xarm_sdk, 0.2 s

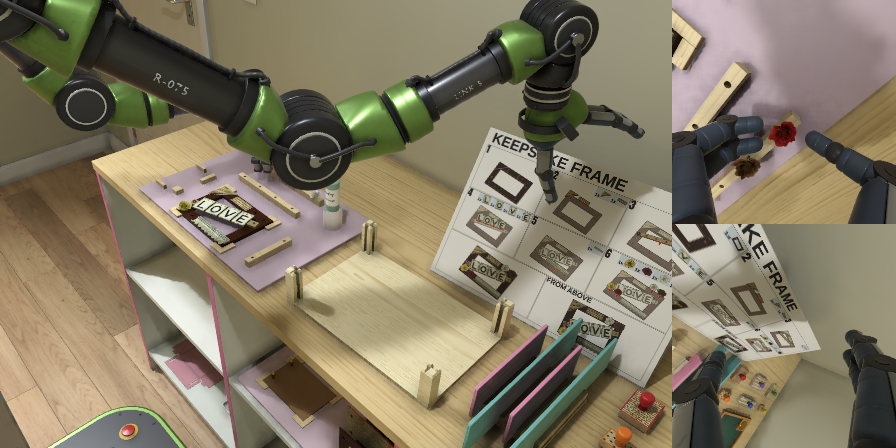R 721 -590 327, 61 -35 -71, 61 -36 71, 126, tips 0 -75 146, 12 74 147, -12 74 147. L 658 137 29, 0 0 -100, 79 61 0, 40, tips 0 30 130, 12 -28 131, -12 -28 131. Base. Camera -78 -876 769, 56 58 -60, 73 -69 1
right.set_servo_cartesian([721.4, -589.7, 327.3, 135.1, 0.0, 59.9])
right.set_gripper_position(850)
right.move_thumb(0.0, -74.9, 145.6)
right.move_index(11.5, 73.7, 146.7)
right.move_middle(-11.5, 73.7, 146.7)
left.set_servo_cartesian([658.1, 137.1, 29.2, 179.7, -0.1, 127.5])
left.set_gripper_position(272)
left.move_thumb(0.0, 29.6, 129.5)
left.move_index(11.5, -28.0, 130.8)
left.move_middle(-11.5, -27.8, 130.9)
base.move(0.0, 0.0, 0.0)

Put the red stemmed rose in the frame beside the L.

right.set_servo_cartesian([721.2, -589.7, 327.4, 135.1, 0.0, 59.9])
right.move_index(11.5, 73.6, 146.8)
right.move_middle(-11.5, 73.6, 146.8)
left.set_servo_cartesian([657.9, 137.2, 29.1, 179.7, -0.2, 127.5])
left.set_gripper_position(209)
left.move_thumb(0.0, 24.6, 129.5)
left.move_index(11.5, -23.1, 130.8)
left.move_middle(-11.5, -22.8, 130.9)
base.move(0.0, 0.2, 0.0)
